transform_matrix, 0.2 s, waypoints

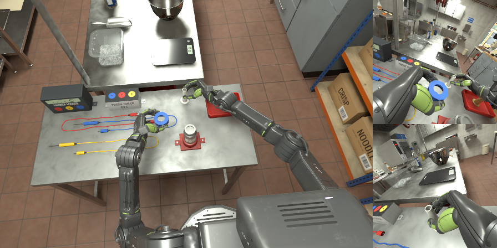R 674 123 69, 9 82 -56, 100 -10 1, 18, tips 15 29 125, 24 61 126, 6 64 125, -10 41 66, -21 39 59. L 496 237 172, 39 -71 -58, -87 -49 1, 50, tips 16 -14 124, 24 -78 125, 7 -79 125, -10 -43 55, -22 -42 51. Base. Camera 66 168 995, 44 -3 -90, -10 -99 -1
right matrix: 0.048 0.995 0.086 0.674 0.562 -0.098 0.821 0.123 0.826 0.009 -0.564 0.069; gripper: 0.018; thumb: 0.015 0.029 0.125; index: 0.024 0.061 0.126; middle: 0.006 0.064 0.125; ring: -0.010 0.041 0.066; little: -0.021 0.039 0.059
left matrix: 0.287 -0.874 0.392 0.496 -0.504 -0.485 -0.715 0.237 0.815 0.007 -0.580 0.172; gripper: 0.050; thumb: 0.016 -0.014 0.124; index: 0.024 -0.078 0.125; middle: 0.007 -0.079 0.125; ring: -0.010 -0.043 0.055; little: -0.022 -0.042 0.051
base: 0.000 0.000 0.000

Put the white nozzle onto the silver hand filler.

right gripper: 0.001; thumb: 0.016 0.045 0.121; index: 0.022 0.056 0.124; middle: 0.006 0.057 0.123; ring: -0.010 0.041 0.063; little: -0.021 0.039 0.057
left matrix: 0.287 -0.874 0.391 0.496 -0.504 -0.485 -0.715 0.237 0.815 0.008 -0.580 0.173; gripper: 0.035; thumb: 0.019 -0.057 0.110; index: 0.022 -0.056 0.120; middle: 0.006 -0.057 0.118; little: -0.021 -0.042 0.051
